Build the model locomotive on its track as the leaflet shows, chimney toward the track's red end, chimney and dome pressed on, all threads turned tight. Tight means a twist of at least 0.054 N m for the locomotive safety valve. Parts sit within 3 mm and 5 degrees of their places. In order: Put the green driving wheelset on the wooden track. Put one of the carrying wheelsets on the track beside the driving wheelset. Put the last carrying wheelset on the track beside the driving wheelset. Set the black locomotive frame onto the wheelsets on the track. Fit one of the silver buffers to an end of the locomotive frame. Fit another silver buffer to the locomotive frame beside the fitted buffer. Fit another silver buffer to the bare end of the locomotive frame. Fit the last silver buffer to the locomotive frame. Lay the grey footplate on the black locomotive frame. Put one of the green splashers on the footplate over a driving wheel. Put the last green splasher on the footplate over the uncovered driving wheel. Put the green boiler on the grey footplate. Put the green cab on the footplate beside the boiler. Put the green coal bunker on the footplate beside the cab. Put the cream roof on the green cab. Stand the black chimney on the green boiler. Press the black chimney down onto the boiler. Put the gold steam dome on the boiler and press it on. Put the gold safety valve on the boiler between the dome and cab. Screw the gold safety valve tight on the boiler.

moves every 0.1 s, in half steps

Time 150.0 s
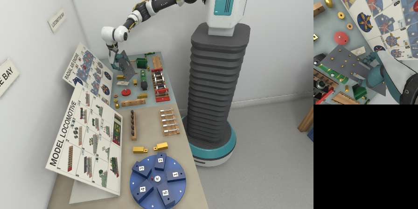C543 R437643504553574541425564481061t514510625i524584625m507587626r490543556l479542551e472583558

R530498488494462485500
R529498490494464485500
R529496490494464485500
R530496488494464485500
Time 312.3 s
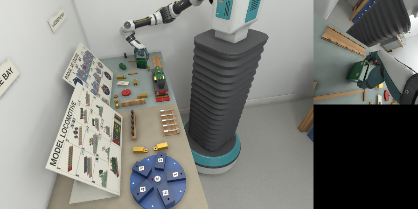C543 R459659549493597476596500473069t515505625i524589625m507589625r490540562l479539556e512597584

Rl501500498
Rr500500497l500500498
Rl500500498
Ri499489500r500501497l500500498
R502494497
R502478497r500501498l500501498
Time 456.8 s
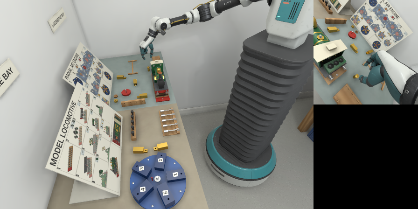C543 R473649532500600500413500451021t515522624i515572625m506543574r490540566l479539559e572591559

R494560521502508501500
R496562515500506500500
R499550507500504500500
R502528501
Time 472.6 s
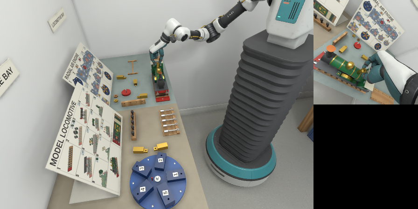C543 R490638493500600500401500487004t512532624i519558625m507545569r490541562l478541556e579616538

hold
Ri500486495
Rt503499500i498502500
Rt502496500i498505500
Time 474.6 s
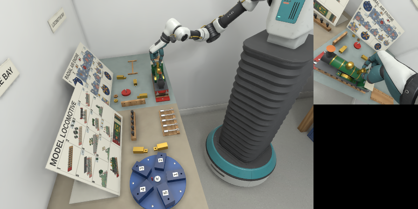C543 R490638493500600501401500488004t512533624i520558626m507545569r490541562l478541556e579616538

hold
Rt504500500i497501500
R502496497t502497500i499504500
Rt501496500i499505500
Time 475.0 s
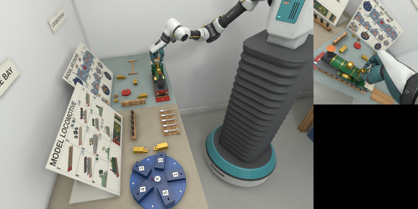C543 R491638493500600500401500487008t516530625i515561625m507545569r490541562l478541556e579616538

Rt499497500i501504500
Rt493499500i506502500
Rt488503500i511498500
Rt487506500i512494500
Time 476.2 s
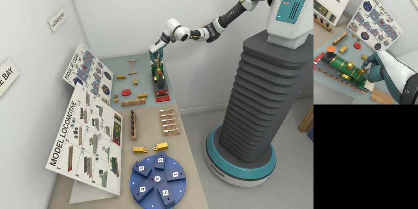C543 R490638493500600500401500487001t508534624i524556625m507545569r490541562l478541556e579616538

Rt512513495i496488494
Ri495487494
Rt510515494
Rt509516494
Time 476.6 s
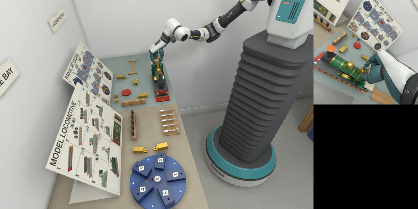C543 R491638493500600500401500488004t514532624i517559625m507545569r490541562l478541556e579616538

hold
Rt502499500i499502500
Rt502496500i499505500
Rt500495500i499505500
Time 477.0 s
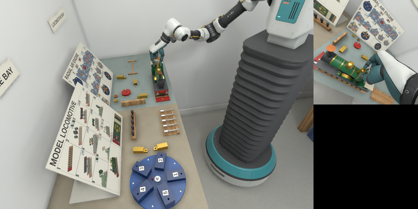C543 R491638493500600500401500487008t516530624i515562625m507545569r490541562l478541556e579616538

Rt496497500i504503500
Rt490501500i509500500
Rt487505500i513496500
Rt490507500i510494500
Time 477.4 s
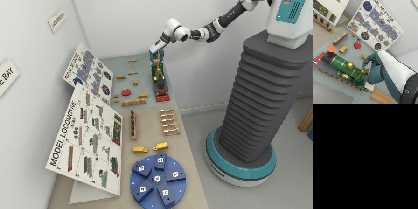C543 R491638493500600500401500487008t505530624i526561625m507545569r490541562l478541556e579616538

Rt497509499i503492499
Rt506512498i496488497
Rt511514497i493485495
Rt512509499i494489496
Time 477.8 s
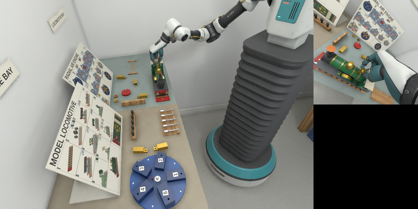C543 R491638493500600500401500488000t505537624i526555625m507545569r490541562l478541556e579616538

Rt512508499
Rt512509498
Rt512510497i496488495
Rt512512496i495488495
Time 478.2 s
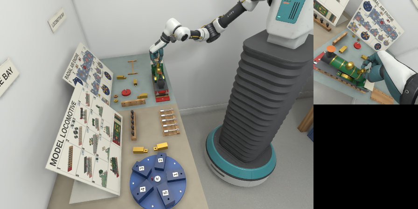C543 R491638493500600500401500487001t508535624i524557625m507545569r490541562l478541556e579616538

Rt512513495i495487494
Ri495486494
hold
Rt508516494
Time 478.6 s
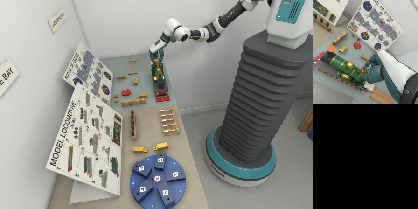C543 R491638493500600500401500488004t515532625i516559625m507545569r490541562l478541556e579616538

Rt503500499i499501500
Rt502497499i500504500
Rt501496500i499505500
Rt498497500i502504500
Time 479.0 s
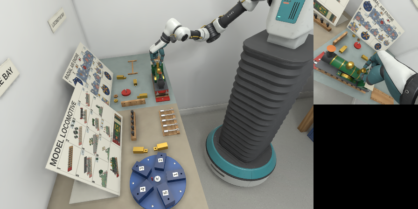C543 R491638493500600500401500487010t517529624i515563625m507545569r490541562l478541556e579616538

Rt492499500i507501500
Rt487503500i511497500
Rt487506500i511494500
Rt494508500i506493500
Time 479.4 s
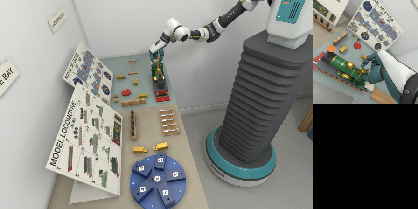C543 R491638493500600500401500487006t503531624i527560626m507545569r490541562l478541556e579616538

Rt503511499i499490498
Rt510514498i494486496
Rt511514497i493485494
Rt512508499i495489496
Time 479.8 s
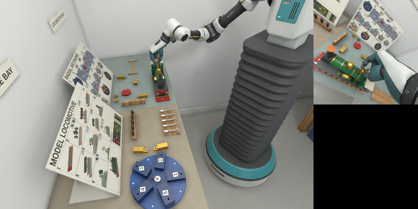C543 R491638493500600500401500487000t505538624i525555625m507545569r490541562l478541556e579616538

hold
Ri496490496
Rt511509497i496489495
hold
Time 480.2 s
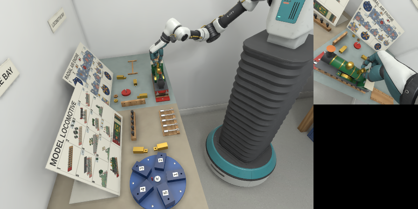C543 R491638493500600500401500487001t508535625i524557626m507545569r490541562l478541556e579616538

hold
Rt510511497
Ri496488495
hold
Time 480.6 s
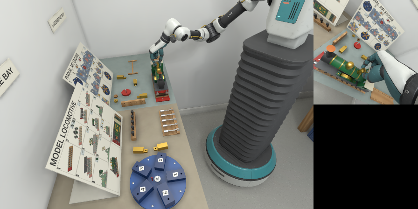C543 R491638493500600500401500487002t510534625i523558626m507545569r490541562l478541556e579616538

Rt504510497i498490496
Rt498502499i502498499
Rt495497499i504503499
Rt497496500i501504500
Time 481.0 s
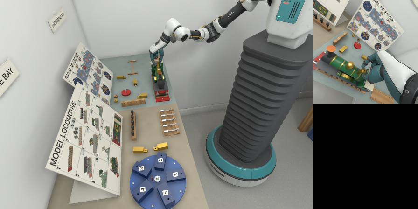C543 R491638493500600500401500487004t507532624i525559625m507545569r490541562l478541556e579616538

Rt502495500i498504500
Rt507496500i494504500
Rt509497500i492503500
Rt499500500i501500500
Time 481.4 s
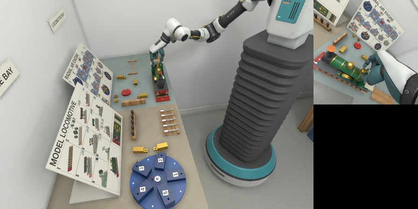C543 R491638493500600500401500487011t513528624i518564625m507545569r490541562l478541556e579616538

Rt501500500i498501500m500499503r500500502l500499501
Rt502500500i497501500m499499505l501498503
Rt504500500i495502500
R502498497i497501500r500500502l501499503
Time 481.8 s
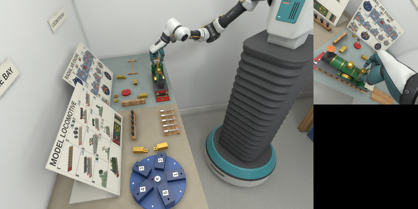C543 R491638493500600500401500488011t515528624i516565625m506544574r490541564l479539558e579616538

R502502497m500500501
R504502495r500499501
Rr500499501
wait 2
Rt500505500i500495500
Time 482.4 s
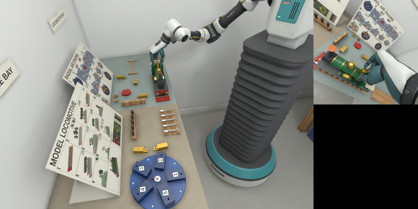C543 R491639493500600500401500488011t515528624i515566625m506544574r490540566l479539560e580617537

hold
Ri500495500
Rt500499500i500495500
Rt501503499i501496499
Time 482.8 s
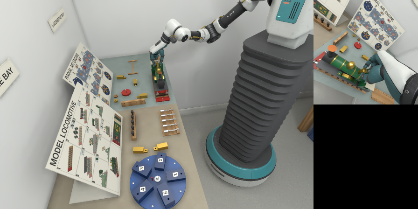C543 R491639493500600500401500487007t515530624i515561626m506544574r490540566l479539560e580617537

Rt501509497i501491497m500500498r500500498l500501498
Rt501515496i502487495m500500497r500500497l500500497
Rl501500497
Rt501515496i502487496m500500497r500500497l501500497
Rm500500497r500500497
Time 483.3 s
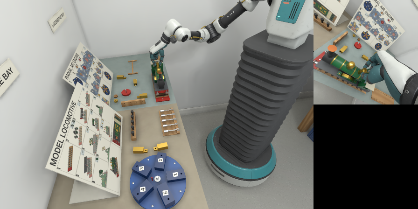C543 R491639493500600500401500487004t515532624i516560625m506544571r490540563l479539557e580617537

Rm500500497l500500498
Rt502514496m500500497r500500497l500500498
hold
Rm500500497r500500497l500501498
hold
Rm500500497r499501498l500501498
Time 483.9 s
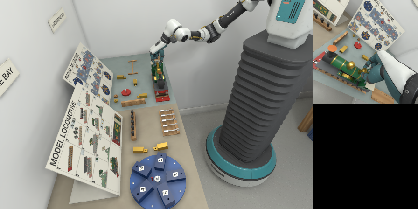C543 R491639493500600500401500487004t515532624i516560626m506544566r491540558l479540553e580617537

hold
Rm500500497l500501499
Rm500501498r500501499l500501499
hold
hold
Rr500502499l500501500
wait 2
Rt501508498i501493498m500500501r500499501l500499501
Rt500496500i500504500m500500502r500498502
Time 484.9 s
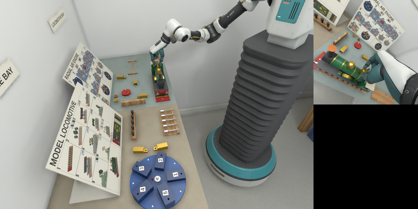C543 R491639493500600500401500487005t515532624i515560626m506545563r490542556l478542551e580617537

Rt498495500i501505500m500500503r500498503l501499502
Rt494497500i506503500m500500503r500499503l501499502
Rt490501500i510499500
Rt488506500i511495500m500500502r500500502l500500502
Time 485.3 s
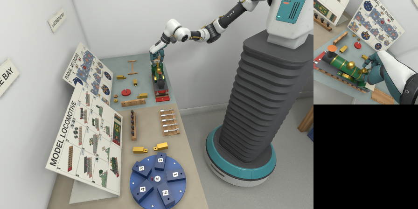C543 R491639493500600500401500488010t507529624i523563626m506545567r490541560l478540554e580617537

Rt492507500i508493500
Rt500510500i501491499m500500502r500500502
Rt508513499i495487497
Rt512514497i493485495l501500501
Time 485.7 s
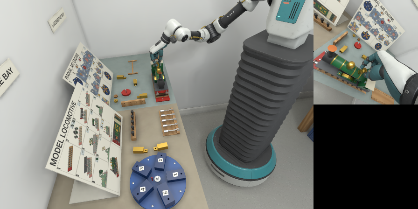C543 R491639493500600500401500488000t504538625i526555625m506545569r490541561l478541555e580617537

Rt513509498i495490496
hold
Ri495490496
Rt512511497i495489495m500500501
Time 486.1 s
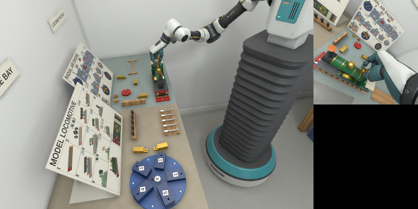C543 R491639493500600500401500487000t507535625i524556626m506545569r490541562l479541556e580617537

Rt512512496
Rt512514495i496487494r500500501
Rt512515494
Ri497486494
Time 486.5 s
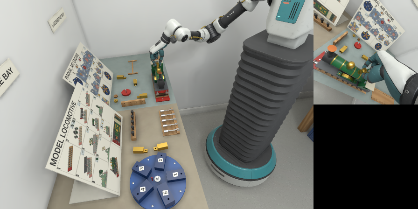C543 R491639493500600500401500488004t512533625i518559626m506545570r490541562l479541556e580617537

hold
Rt503499500i498502500
Rt501496500i500505500
Rt500496500
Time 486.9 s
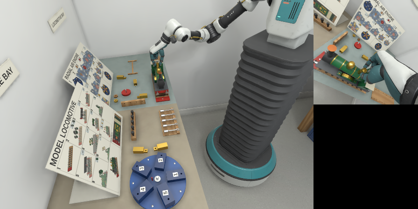C543 R491639493500600500401500487008t516530625i515562626m506545570r490541563l479541556e580617537

Rt497497500i503503500
Rt491500500i508500500
Rt487504500i512496500
Rt488507500i511494500
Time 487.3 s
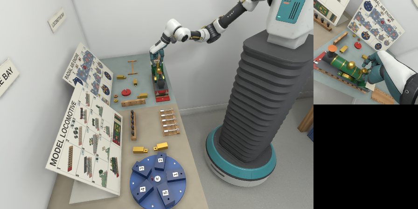C543 R491639493500600500401500487008t505530625i525562626m506545570r490541563l479541556e580617537

Rt495509499i504492499
Rt505512499i497489498
Rt511514497i493485495
Rt513509499i494489497
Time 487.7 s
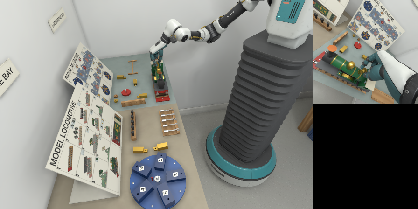C543 R491639493500600500401500488000t504538624i526555625m506545570r490541563l479541556e580617537

hold
Rt512509498i495490496
Rt512510497i496489495
Rt513512496i496488494
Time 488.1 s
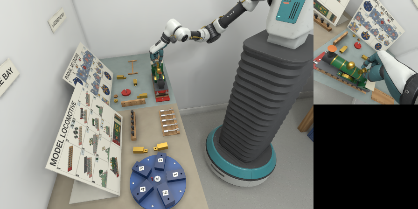C543 R491639493500600500401500487001t507535625i523557626m506545570r490541563l479541556e580617537

Rt512513495i496488494
Rt512515494i496487494
hold
hold
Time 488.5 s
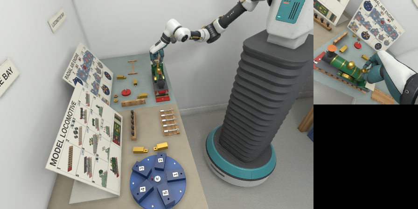C543 R491639493500600500401500488005t514533625i516559626m506545570r490541563l479541556e580617537

Rt502500500i499501500
Rt501497500i499503500
Rt501496500i499505500
Rt499497500i501503500
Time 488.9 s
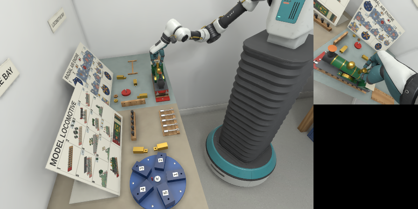C543 R491639493500600500401500487010t516529625i515563626m506545570r490541563l479541556e580617537

Rt493499500i506501500
Rt488503500i511497500
Rt487506500i512494500
Rt492508499i507493499
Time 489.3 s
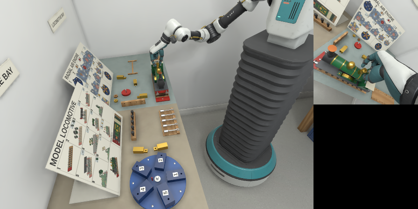C543 R491639493500600500401500487006t503532625i528560626m506545570r490541563l479541556e580617537

Rt502510499i500491498
Rt509513498i494487496
Rt512514498i493486496
Rt513509499i495490497
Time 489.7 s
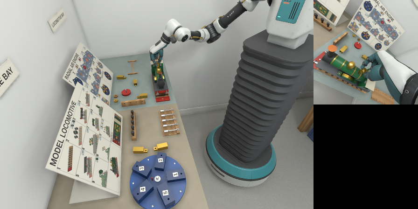C543 R491639493500600500401500487000t504538624i525555626m506545570r490541563l479541556e580617537

Rt513509498
Ri496490495
Rt513511496i495489495
hold
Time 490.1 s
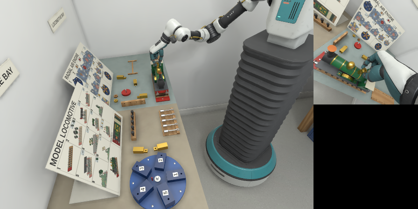C543 R491639493500600500401500487002t508534625i522557626m506545570r490541563l479541556e580617537

Rt512514495i495487495
hold
Rt510516494
Rt508517494
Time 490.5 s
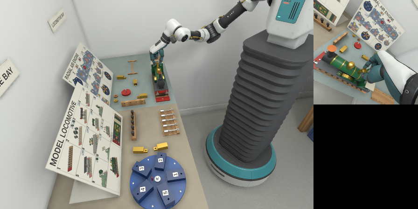C543 R491639493500600500401500488005t515532625i516559626m506545570r490541563l479541556e580617537

Rt502499499i499502500
Rt501496500i499505500
R502498497t499496499
Rt495498500i504503500
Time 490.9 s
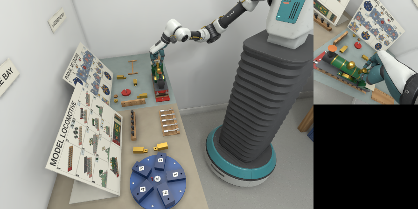C543 R491639493500600500401500487010t516529624i515563626m506545570r490541563l479541556e580617537

Rt489501500i509499500
Rt487505500i513496500
Rt490507500i510493499
Rt498509500i503492499
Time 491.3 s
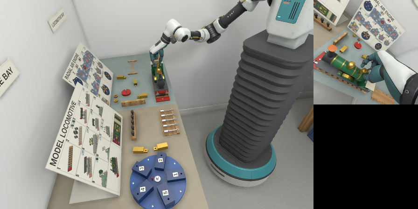C543 R491639493500600500401500487003t502533624i528559626m506545570r490541563l479541556e580617537

Rt506512499i496488497
Rt512514497i493485495
Rt513509498i494490496
hold
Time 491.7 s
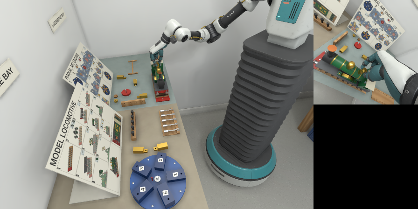C543 R491639493500600500401500488000t505536624i525555626m506545570r490541563l479541556e580617537

Rt512509498
Rt512511497i496489495
Rt512512496i496488495
Rt511514495i496487494
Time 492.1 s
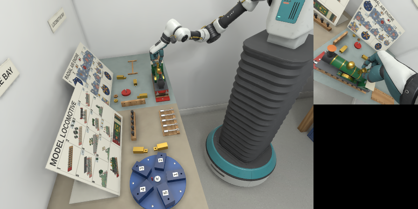C543 R491639493500600500401500488003t510533625i521558626m506545570r490541563l479541556e580617537

Rt510515494
Rt509516494i498486494
Ri499485495
Rt503500500i497501500
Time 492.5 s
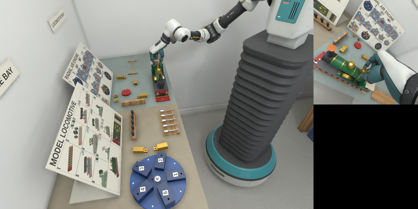C543 R491639493500600500401500488005t515532625i516559626m506545570r490541563l479541556e580617537

Rt502497500i499504500
Rt501496500i499505500
Rt498497500i502503500
Rt492500500i507501500
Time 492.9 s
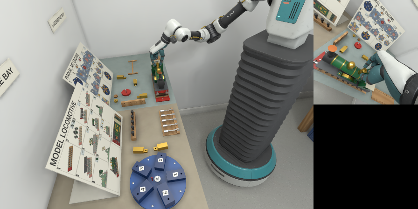C543 R491639493500600500401500487011t515528625i516564626m506545570r490541563l479541556e580617537

Rt487504500i511497500
Rt487506500i511494500
Rt494508499i506493499
Rt503511499i499490498
